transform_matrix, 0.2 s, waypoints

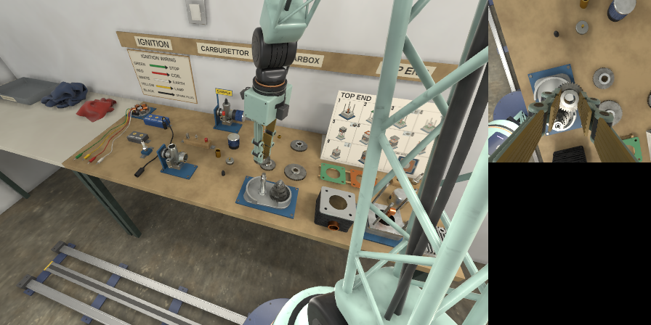R 551 -29 176, 3 0 -100, 56 -83 1, 34. Base. Camera 57 187 669, 67 -20 -71, -29 -96 0
matrix: 0.829 0.558 0.026 0.551 0.558 -0.830 0.001 -0.029 0.022 0.013 -1.000 0.176; gripper: 0.034
base: 0.000 0.000 0.000

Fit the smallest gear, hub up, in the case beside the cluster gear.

matrix: 0.815 0.580 -0.002 0.514 0.580 -0.815 0.001 -0.021 -0.001 -0.002 -1.000 0.176; gripper: 0.024
